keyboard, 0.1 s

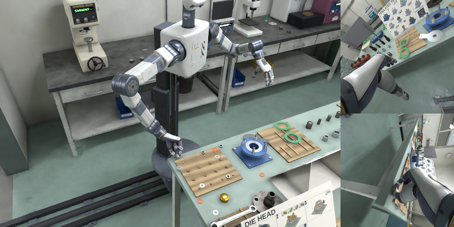R 32 1093 1034, 24 76 -60, 92 0 38, 4, tips 15 33 124, 16 59 125, 6 44 68, -10 41 60, -21 40 54. L 576 889 1488, 0 100 0, -56 0 83, 96, tips 15 12 123, 21 -106 124, 4 -106 125, -13 -107 122, -28 -104 102. Base. Camera 1906, 0 61 79, 100 1 0

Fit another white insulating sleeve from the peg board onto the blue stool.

R> a1 r2 w1 x4
